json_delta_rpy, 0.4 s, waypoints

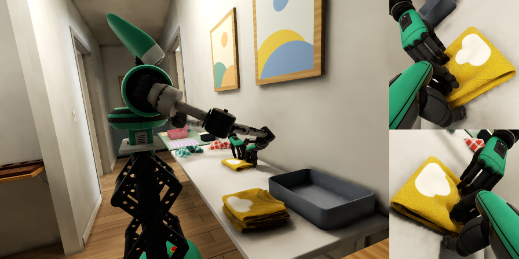R 539 -83 21, 1 9 -100, 0 100 9, 34, tips 15 23 124, 21 71 125, 5 71 125, -12 72 122, -28 74 109. L 531 56 21, 1 -10 -100, -7 99 -10, 34, tips 15 -22 124, 21 -71 125, 4 -72 125, -13 -72 122, -27 -74 109. Base. Camera -28 -964 408, 28 95 -16, 95 -29 -9

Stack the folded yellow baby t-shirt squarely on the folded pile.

{"right": {"position": {"x": -0.7, "y": 0.0, "z": -4.2}, "rotation": {"roll": -0.1, "pitch": 0.1, "yaw": 0.0}, "thumb": {"thumb_x": 0.1, "thumb_y": 0.1, "thumb_z": 0.0}, "index": {"index_x": 0.0, "index_y": 0.0, "index_z": 1.0}, "middle": {"middle_x": -0.5, "middle_y": -0.1, "middle_z": 1.0}, "ring": {"ring_x": 0.0, "ring_y": 0.1, "ring_z": 0.0}, "little": {"little_x": 0.1, "little_y": 0.2, "little_z": 0.0}}, "left": {"position": {"x": 0.0, "y": -0.1, "z": -2.7}, "rotation": {"roll": 0.1, "pitch": 0.0, "yaw": 0.0}, "thumb": {"thumb_x": 0.1, "thumb_y": 0.1, "thumb_z": 0.0}, "index": {"index_x": -0.8, "index_y": -0.8, "index_z": 0.0}, "middle": {"middle_x": 0.0, "middle_y": 0.0, "middle_z": 1.0}, "ring": {"ring_x": 0.0, "ring_y": -0.1, "ring_z": 0.0}, "little": {"little_x": 0.0, "little_y": -0.2, "little_z": 0.0}}, "base": {"forward": 0.2, "left": 0.1, "turn_left": 0.0}}
